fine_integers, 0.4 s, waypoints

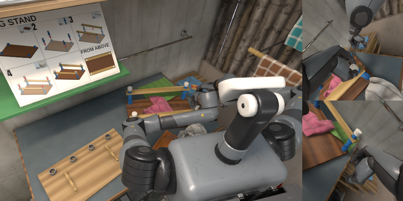R 626 -288 877, 0 0 -100, 90 43 0, 46, tips 17 16 123, 26 78 124, 6 78 124, -15 78 121. L 490 -187 947, 9 -1 -100, -96 26 -9, 18, tips 18 -30 123, 25 -64 124, 6 -65 124, -14 -59 121. Base. Camera -156 283 1730, 67 -20 -71, -23 -97 7
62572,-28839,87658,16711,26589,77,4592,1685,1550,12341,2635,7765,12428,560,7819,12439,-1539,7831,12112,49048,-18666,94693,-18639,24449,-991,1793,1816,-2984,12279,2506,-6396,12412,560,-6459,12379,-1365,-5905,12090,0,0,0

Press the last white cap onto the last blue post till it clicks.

62605,-28866,87629,16714,26589,76,4576,1691,1560,12343,2629,7817,12435,560,7864,12437,-1552,7865,12114,49041,-18676,94580,-18677,24500,-890,2217,1796,-2746,12300,2516,-6606,12450,560,-6758,12392,-1365,-6205,12090,1,2,-2
